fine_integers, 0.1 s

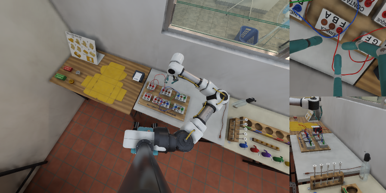R 537 -185 269, 1 -1 -100, 34 94 0, 34, tips 0 -40 200, 13 8 199, -13 8 199. Base. Camera 44 -2 1109, 36 3 -93, 8 -100 0
53685,-18510,26921,5407,30837,-77,3434,0,-3994,19964,1309,777,19932,-1346,778,19936,0,0,0

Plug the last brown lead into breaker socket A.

50099,-23212,28552,7168,30576,-111,3434,0,-4016,19966,1376,795,19986,-1401,798,19976,0,5,1
